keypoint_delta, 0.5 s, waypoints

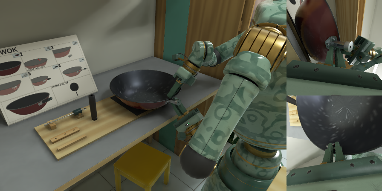R 118 438 765, -53 84 -14, 45 41 79, 9. L 132 462 751, -54 -56 63, 62 -77 -15, 7. Base. Camera 537, 0 50 87, 100 -1 0

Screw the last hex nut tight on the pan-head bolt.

R500500500502502503498499496 L501498499496485484504513516 B500500500
